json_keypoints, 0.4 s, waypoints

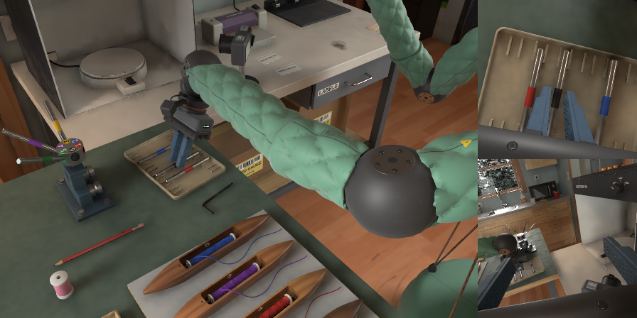R 642 -461 322, 93 36 -7, 36 -93 2, 110. L 930 -72 24, 31 27 -91, 67 -74 0, 17. Camera 807 681 643, -2 -77 -64, -100 2 0
{"right": {"points": [529.8, -503.8, 331.0, 618.2, -400.4, 321.1, 664.9, -521.7, 323.7]}, "left": {"points": [893.3, -104.4, 133.4, 942.4, -85.4, 24.0, 917.8, -57.9, 24.0]}}

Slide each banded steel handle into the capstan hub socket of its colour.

{"right": {"points": [529.6, -504.1, 331.2, 618.1, -400.7, 321.2, 664.7, -522.0, 324.0]}, "left": {"points": [895.0, -102.5, 129.5, 944.3, -84.1, 20.0, 919.9, -56.3, 20.0]}}
